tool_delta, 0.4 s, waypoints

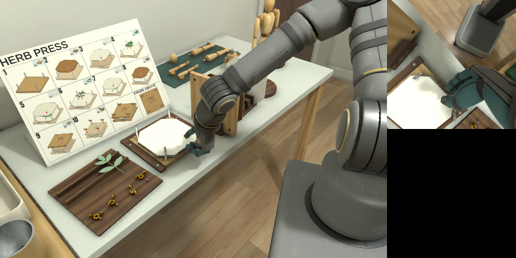R -23 526 629, -62 52 58, 39 85 -35, 12, tips 13 27 104, 18 52 105, 3 52 105. Base. Camera 586, -2 61 79, 100 2 0

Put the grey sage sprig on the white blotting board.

R500476470500500500499t500500500i500500500m500500500 B500500500
